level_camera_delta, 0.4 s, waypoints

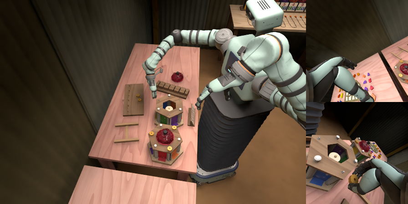R -26 939 875, 0 100 0, 11 0 -99, 20, tips 13 23 104, 20 55 105, 6 55 105. L 173 458 394, 0 100 0, 97 0 24, 81, tips 13 10 103, 18 -89 104, 3 -90 105. Base. Camera 1987, -3 76 66, 100 3 0

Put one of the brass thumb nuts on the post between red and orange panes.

R573480491501448499485t501511498i499494498m500495498 L500500500 B500500500
